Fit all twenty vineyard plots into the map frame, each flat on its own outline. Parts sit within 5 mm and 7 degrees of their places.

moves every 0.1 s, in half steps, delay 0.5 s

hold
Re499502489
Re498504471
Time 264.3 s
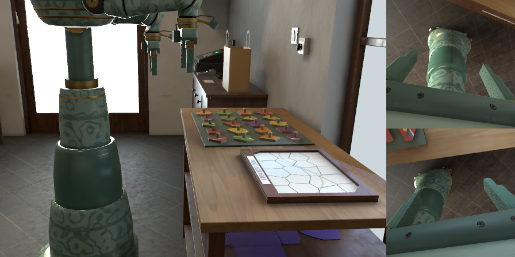C516 R497533547500600501517501401110e425479554 L460547626500600501516501401110e398481661

Re499504462
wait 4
B502501504
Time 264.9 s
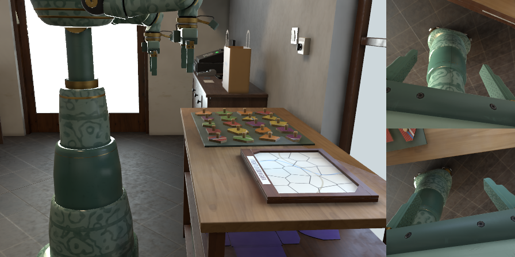C516 R497533547500600500517500401110e424480551 L460547626500600501516501401110e398481661

B506502515
B511504529
B515507542
B519510553
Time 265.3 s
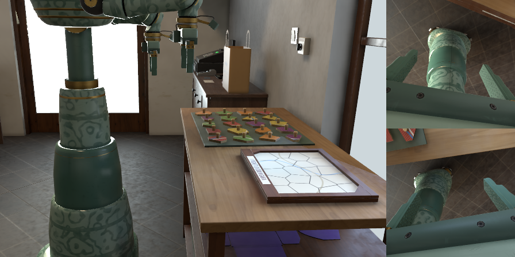C516 R497533547500600501517501401110e424480548 L460547626500600501516501401110e398481661

B523511563
R499498503 B526512570
B528513575
B529514577
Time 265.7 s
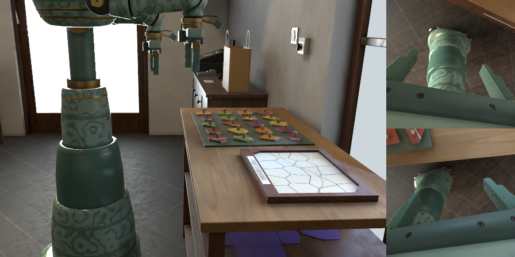C516 R502533555500600501523501403110e429480551 L461546631500600501522501402110e398481663

B528514577
B527513574
B525512568
B522511559
